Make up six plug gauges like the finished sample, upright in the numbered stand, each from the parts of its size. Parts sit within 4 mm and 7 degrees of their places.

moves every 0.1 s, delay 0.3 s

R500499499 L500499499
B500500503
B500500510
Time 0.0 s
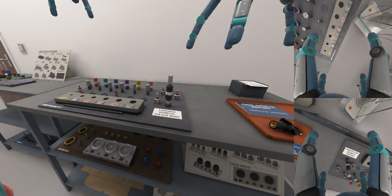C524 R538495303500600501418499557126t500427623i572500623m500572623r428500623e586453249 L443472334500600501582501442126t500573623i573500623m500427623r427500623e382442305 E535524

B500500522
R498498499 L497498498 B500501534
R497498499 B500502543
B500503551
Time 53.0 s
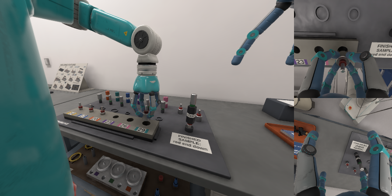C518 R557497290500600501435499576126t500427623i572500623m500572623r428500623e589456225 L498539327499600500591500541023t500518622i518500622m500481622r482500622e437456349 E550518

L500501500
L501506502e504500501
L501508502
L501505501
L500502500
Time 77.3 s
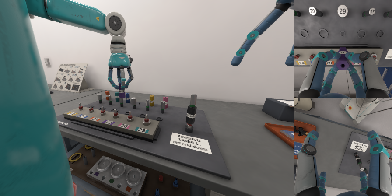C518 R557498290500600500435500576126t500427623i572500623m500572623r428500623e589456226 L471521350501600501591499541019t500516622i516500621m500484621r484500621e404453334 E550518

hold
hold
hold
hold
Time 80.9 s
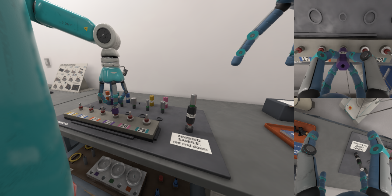C518 R557498290500600501435499576126t500427623i572500623m500572623r428500623e589456226 L468533339500600500591500542026t500519622i519500622m500481622r481500622e401454332 E550518

L500484499t500504500
L501474501t500502500
L509472511r499500500
L518478522500501500500i501500500
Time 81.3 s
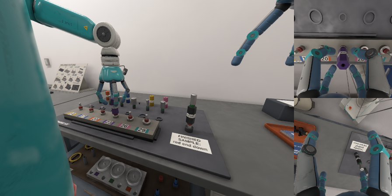C518 R557498290500600501435499576126t500427623i572500623m500572623r428500623e589456226 L468531339500600500591500542050t500532623i531500623m500468623r468500623e401454332 E550518

L527489533
L531500539
L532508541e539498523
L533511541500501499500e541497520
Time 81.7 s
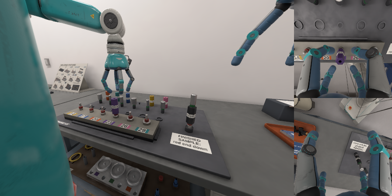C518 R557498290500600501435499576126t500427623i572500623m500572623r428500623e589456226 L473522346500600500591500541053t500533623i533500623m500467623r467500623e403453333 E550518

L534512541e542502519
L532514540e542508517
L532514540e543510515
L531513538e543511512
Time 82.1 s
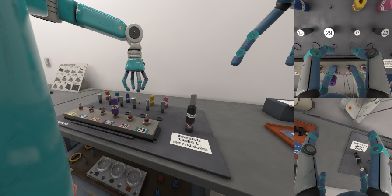C518 R557498290500600501435499576126t500427623i572500623m500572623r428500623e589456226 L488525365500600499591500541053t500533623i533500623m500467623r467500623e419453343 E550518

L526513533501501499500
L520513525
L510508514
hold
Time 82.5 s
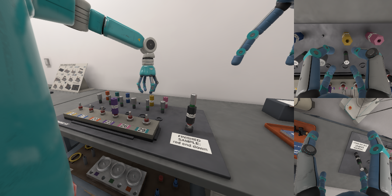C518 R557497290500600501435499576126t500427623i572500623m500572623r428500623e589456225 L501532382500600499592501540053t500533623i533500623m500467623r467500623e438457350 E550518

hold
L500498499
hold
L500501499t500495500i496500500m500503500r504500500
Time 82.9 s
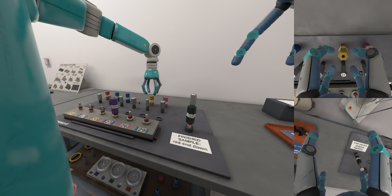C518 R557497290500600501435499576126t500427623i572500623m500572623r428500623e589456226 L505535387500600499592500540053t500533623i533500623m500467623r467500623e447460351 E550518

L499509498500499500500t500488500i489500500m500511500r512500500
L499518498500498500500t500488500i489500500
L499520499t500488500i488500500m500511500r512500500
L499515499t500494500i493500500m500507500r505500500
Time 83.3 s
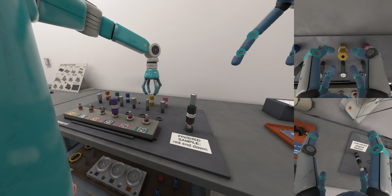C518 R557497290500600501435499576126t500427623i572500623m500572623r428500623e589456226 L505537387500600500592500540045t500529623i530500623m500470623r470500623e447461352 E550518

L499507499t500495500i495500500r505500500
Lt500498500i496500500m500505500r504500500
Lt500495498i494500498m500506498r507500498
Lt500490494i487500493m500513493r514500493
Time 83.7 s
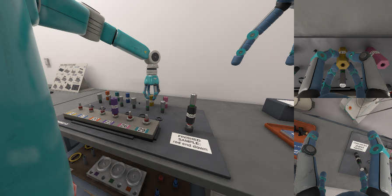C518 R557498290500600501435499576126t500427623i572500623m500572623r428500623e589456225 L505544387500600500591500541024t500518624i519500623m500480623r480500623e448464352 E550518

Lt500488493i484500491m500515491r516500491
Lt500491495i488500494m500512494r513500493
L500496499t500490495i487500494m500513494r513500493
L500489499t500488494i483500491m500517492r517500491
L499481499t500487493m500517491r517500490
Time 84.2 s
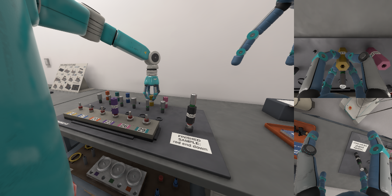C518 R557498290500600501435499576126t500427623i572500623m500572623r428500623e589456225 L505544387500600500591500541020t500516622i517500622m500482622r484500622e448464352 E550518

L496476498
L489473496
L476470492m500517491r517500491
L463468487i482500491m500518491
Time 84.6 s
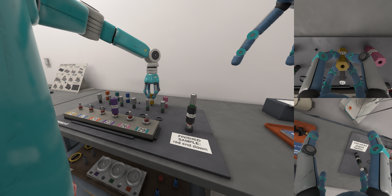C518 R557498290500600501435499576126t500427623i572500623m500572623r428500623e589456225 L505540386500600500591500541020t500516622i517500622m500482622r484500622e447463352 E550518

L455470484500500501500i482500490
L453476483
L451486483
L448494482500500500500
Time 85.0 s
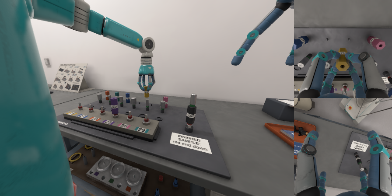C518 R557498290500600500435499576126t500427623i572500623m500572623r428500623e589456225 L496528383500600500591500541020t500516622i517500622m500483622r484500622e435456349 E550518

L446497481
L446496481
L447496481
L447497481e459505464
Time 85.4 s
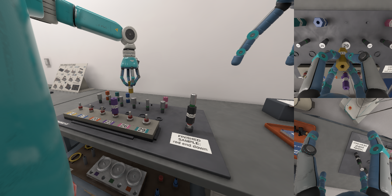C518 R557498290500600500435499576126t500427623i572500623m500572623r428500623e589456225 L475522376500600500591500541020t500516622i517500622m500483622r484500622e413454341 E550518

L447497481e462507461
L447497481e465508458
L447497482e470507457
L452499483e475507459
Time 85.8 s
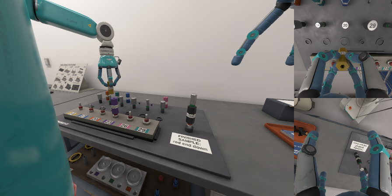C518 R557498290500600500435499576126t500427623i572500623m500572623r428500623e589456226 L451521367500600501591500542020t500516622i517500622m500483622r484500622e394455326 E550518

L459504485
L471507490
L485504495
hold
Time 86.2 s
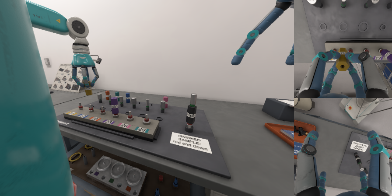C518 R557497290500600501435500576126t500427623i572500623m500572623r428500623e589456226 L427521358500600500591500542020t500516622i517500622m500483622r484500622e379458304 E550518

hold
hold
L499505499
L499511498
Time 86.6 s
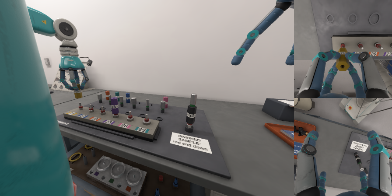C518 R557497290500600501435499576126t500427623i572500623m500572623r428500623e589456226 L422523356500600500591500542020t500516622i517500622m500483622r484500622e378458301 E550518

L499510499
L499506499
L500504499
L500503499
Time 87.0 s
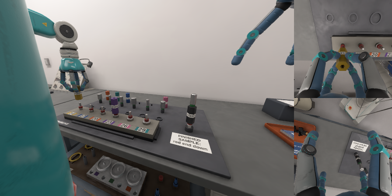C518 R557497290500600501435499576126t500427623i572500623m500572623r428500623e589456226 L422525356499600500591501542020t500516622i517500622m500483622r484500622e378458301 E550518

L500502500
L499502500
L499505500
L499507499e499504501
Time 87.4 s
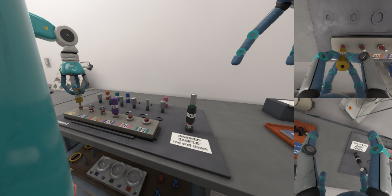C518 R557497290500600501435499576126t500427623i572500623m500572623r428500623e589456226 L421528356499600500591501541020t500516622i517500622m500483622r484500622e378458302 E550518

L500508500
L500508500
L500505499
hold
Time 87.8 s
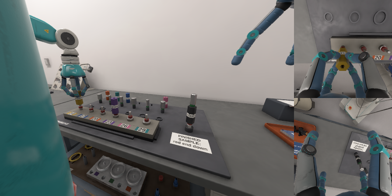C518 R557497290500600501435499576126t500427623i572500623m500572623r428500623e589456226 L421531356499600500591501541020t500516622i517500622m500483622r484500622e378459302 E550518

L499499500
hold
hold
Lt500490495i486501493m500514493r513501493
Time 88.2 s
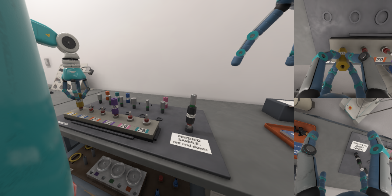C518 R557498290500600501435499576126t500427623i572500623m500572623r428500623e589456226 L422533356500600500591500541020t500516622i517500622m500483622r484500622e378459303 E550518

Lt500497499i495500498m500505498r505500498
L500498500t500501500i501500500m500499500r499500500
Lt500502500i502500500m500498500r498500500
Lt500503500i503500500m500497500r497500500
Lt500504500i504500500m500496500r496500500
L499498499t500513500i512500500m500487500r487500500
L499495499t500513501i512500501m500488501r487500501
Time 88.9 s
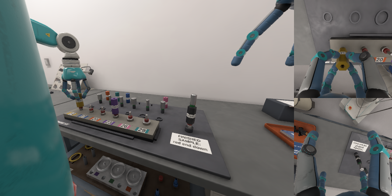C518 R557498290500600501435499576126t500427623i572500623m500572623r428500623e589456226 L421533356500600500591500541024t500518623i519500622m500480622r482500622e378459303 E550518

L500484499i510500501
L501475501t500505500
L502472512i503500500
L503476525
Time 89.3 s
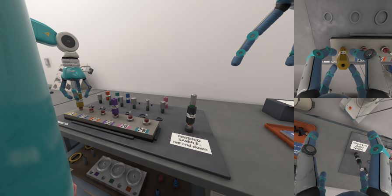C518 R557498290500600501435499576126t500427623i572500623m500572623r428500623e589456226 L421530356499600500591500541049t500531623i530500623m500469623r469500623e378459302 E550518

L506488539500501500500m500499500r499500500e514499530
L508499548e521500539
L509506552
L508511551
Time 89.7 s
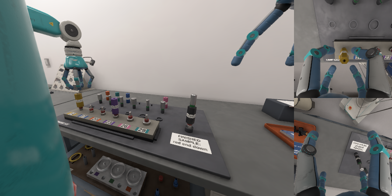C518 R557498290500600501435499576126t500427623i572500623m500572623r428500623e589456226 L422522364500600500591500541052t500533623i533500623m500468623r468500623e380458305 E550518

L508513551501499499500
L508513550
L508513550
L508513549502500500500
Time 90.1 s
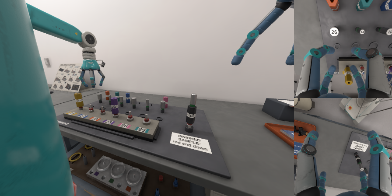C518 R557497290500600501435499576126t500427623i572500623m500572623r428500623e589456226 L426525386500600499591501541053t500533623i533500623m500467623r467500623e391456323 E550518

L506514541
L504514530
L501508516
hold
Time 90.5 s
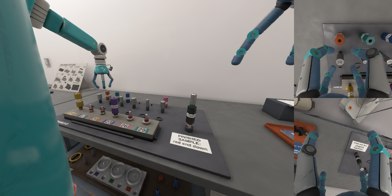C518 R557497290500600501435499576126t500427623i572500623m500572623r428500623e589456225 L429531407500600500591500541053t500533623i533500623m500467623r467500623e409457339 E550518

hold
hold
hold
hold
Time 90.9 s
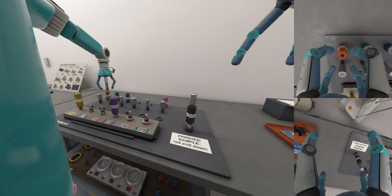C518 R557497290500600501435499576126t500427623i572500623m500572623r428500623e589456226 L430535413500600500591500541053t500533623i533500623m500467623r467500623e419461345 E550518

L499511500t500492500i492500500m500508500r509500500
L498522500t500488500i488500500m500512500r513500500
L499522500499501500500t500488500i488500500m500512500r513500500
L499515500t500489500i488500500m500512500
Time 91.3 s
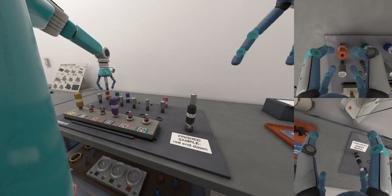C518 R557497290500600501435499576126t500427623i572500623m500572623r428500623e589456226 L430535414500600501591500542053t500533623i533500623m500467623r467500623e419461345 E550518

L500508499t500494498i490500497m500510497r510500496
L499501499t500498500i497500500m500503500r504500500
Lt500496499i495500498m500506498r506500498
Lt500489496i486500494m500514494r514500494
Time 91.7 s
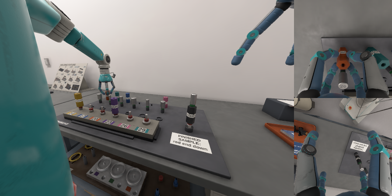C518 R557497290500600501435499576126t500427623i572500623m500572623r428500623e589456226 L430544414500600499591500541025t500519623i520500623m500480623r480500623e421465347 E550518

Lt500484491i478500487m500522487r522500487
Lt500486492i480500489m500520489r520500489
L499495499t500489494i484500491m500516491r516500491e501496500
L499488499t500490495i485500492m500516492r516500492e500492498
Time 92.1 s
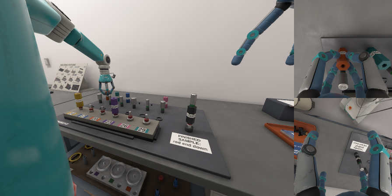C518 R557497290500600501435499576126t500427623i572500623m500572623r428500623e589456226 L430544414500600500591500541020t500516623i517500622m500483623r483500622e421465347 E550518

L500481498t500489495i484500492
L501477495t500489494m500517491r517500491
L504475485t500488494i483500491
L507474471
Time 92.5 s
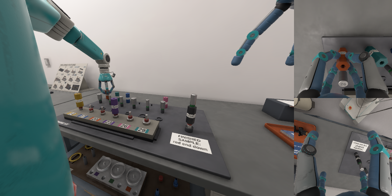C518 R557498290500600501435499576126t500427623i572500623m500572623r428500623e589456226 L430541413500600500591500541020t500516622i517500622m500483622r483500622e421463347 E550518

L510473461
L512473457
L513478454
L514485451499499500500
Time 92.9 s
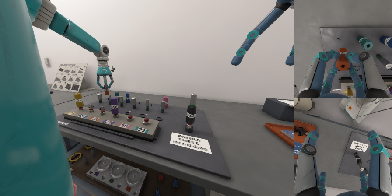C518 R557497290500600501435500576126t500427623i572500623m500572623r428500623e589456226 L433530403500600500591500541020t500516622i517500622m500483622r483500622e408456338 E550518

L515491450
L515493449499500500500
L515495449
L515495449e485506484
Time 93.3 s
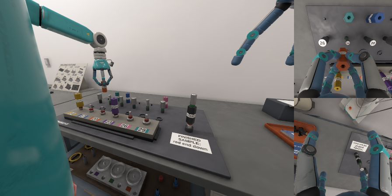C518 R557497290500600500435500576126t500427623i572500623m500572623r428500623e589456226 L440523382500600501591499542020t500516622i517500622m500483622r483500622e395456327 E550518

L515496449e488505486
L515496450499500500500e490504488
L513500455e494503492
L511505464e497502496
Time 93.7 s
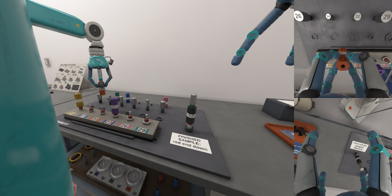C518 R557498290500600501435500576126t500427623i572500623m500572623r428500623e589456226 L447521360501600501591499541020t500516622i517500622m500483622r483500622e388458320 E550518

L507506476e500501499
L503502489
L500500497
hold
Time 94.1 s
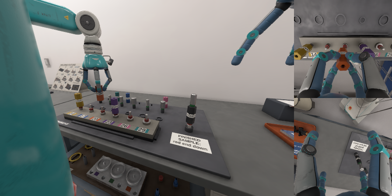C518 R557497290500600501435499576126t500427623i572500623m500572623r428500623e589456226 L452523345500600500591499541020t500516622i517500622m500483622r483500622e386459317 E550518

hold
L501504501
L502509502500501500500
L501509502
L500506501i484501491m501516491r517501491
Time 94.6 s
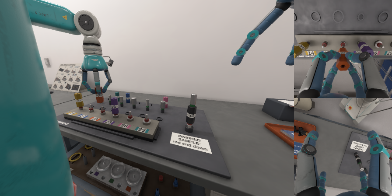C518 R557497290500600501435499576126t500427623i572500623m500572623r428500623e589456226 L452524344501600500591499542020t500516622i517500622m500483622r483500622e386459317 E550518

L499503500
L499502500
L500502500
L500503499
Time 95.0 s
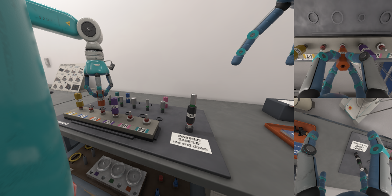C518 R557497290500600501435499576126t500427623i572500623m500572623r428500623e589456226 L453528345500600500591500541020t500516622i516500622m500483622r483500622e387458319 E550518

L499505499i483501491m501517491r518501490
L499507499
L500508500
L500508500
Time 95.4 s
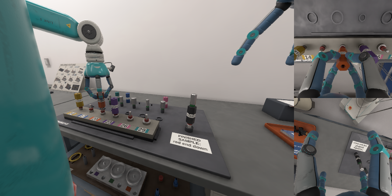C518 R557497290500600501435499576126t500427623i572500623m500572623r428500623e589456226 L452530345501600500591500541020t500516622i516500622m500483622r483500622e388458319 E550518

L499505500
hold
hold
hold
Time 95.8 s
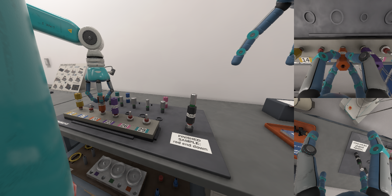C518 R557497290500600501435499576126t500427623i572500623m500572623r428500623e589456226 L453533345501600500591499540020t500516622i516500622m500483622r484500622e389457320 E550518

L500499499t500494497i491501496m500509496r509501496
Lt500501500i499500500m500501500r501500500
Lt500502500i501500500m500499500r499500500
L499499500t500503500i503500500m500497500r498500500
Lt500503500i504500500m500496500r497500500
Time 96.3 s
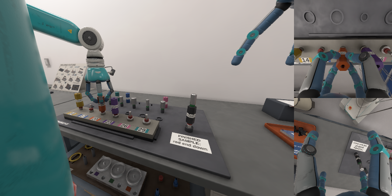C518 R557497290500600501435499576126t500427623i572500623m500572623r428500623e589456226 L452533345501600500591499541020t500516622i517500622m500483622r483500622e388457320 E550518

Lt500508500i508500500m500492500r492500500
L500497499t500513500i513500500m500487500r486500500
L500494499
L500484500
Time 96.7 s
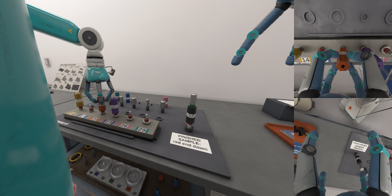C518 R557497290500600501435499576126t500427623i572500623m500572623r428500623e589456226 L452533345501600500591499541030t500522623i521500623m500478623r479500623e388457320 E550518

L500475502
L503472511i502500501
L507476523
L511488537500499501500
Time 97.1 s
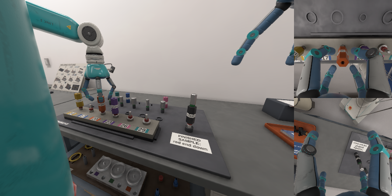C518 R557497290500600501435499576126t500427623i572500623m500572623r428500623e589456226 L453529345501600500591499541051t500532623i531500623m500468623r468500623e388457319 E550518

L513500546t500501501
L514508549500499500500
L514512549
L514513548501498500500
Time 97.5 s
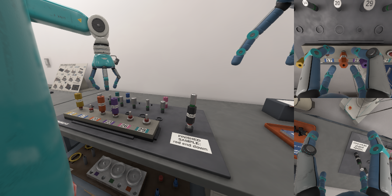C518 R557497290500600501435499576126t500427623i572500623m500572623r428500623e589456226 L457522360500600500591501542052t500533623i533500623m500467623r467500623e395455327 E550518

L514513548
L513513548e538499523
L512513546501499500500
L512512540
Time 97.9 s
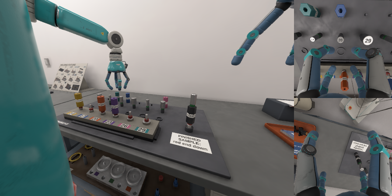C518 R557497290500600501435499576126t500427623i572500623m500572623r428500623e589456226 L463528382499600500590501543053t500534624i533500623m500467623r467500623e410455339 E550518

L508514529501499499500
L504508516501499499500
hold
hold
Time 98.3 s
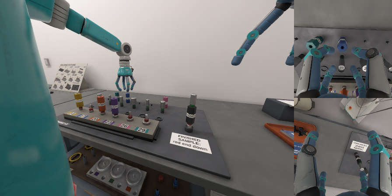C518 R557498290500600501435499576126t500427623i572500623m500572623r428500623e589456225 L467534397499600499590501544053t500534624i533500623m500467623r467500623e422456345 E550518

hold
hold
hold
L498510500500502500500t500491500i491500500m500507501r508500501
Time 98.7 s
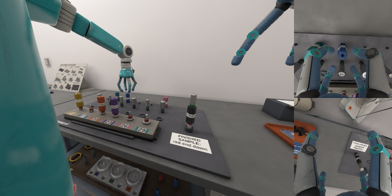C518 R557498290500600501435499576126t500427623i572500623m500572623r428500623e589456226 L468535400500600500589500545053t500534624i533500623m500467623r467500623e426457347 E550518

L498520500500504500500t500487500i487500500m500511501r511500501
L499521500t500487499i487500499m500511500r512500500
L500516499t500493499i491500499m500510499r510500499
L499507499500501500500t500493497i489500496m500511496r511500496
Lt500497500i497500500m500503500r503500500
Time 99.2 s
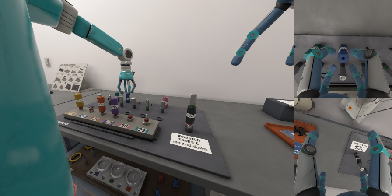C518 R557498290500600501435499576126t500427623i572500623m500572623r428500623e589456226 L467540400499600500591500542042t500527624i527500624m500472624r472500624e427459348 E550518

L499499500t500496498i494500497m500506497r507500497
Lt500488494i482500490m500518491r518500490
Lt500480488i471500481m500529481r529500481
Lt500479488i471500480m500529481r530500480
